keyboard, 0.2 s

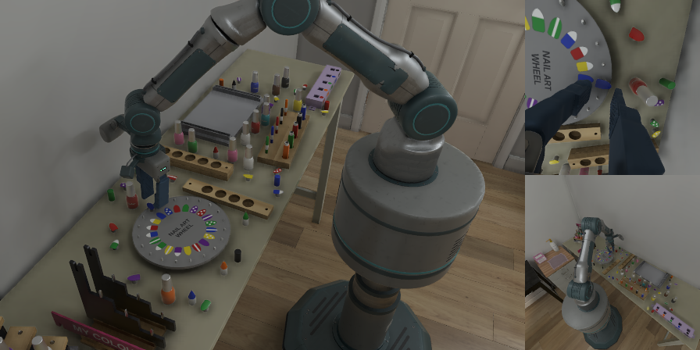R -241 806 867, -6 100 6, -76 -8 65, 34. Base. Camera 1672, 3 64 76, 100 -5 0

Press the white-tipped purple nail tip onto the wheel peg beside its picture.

> d18 r9 w32 q3 j1 x12
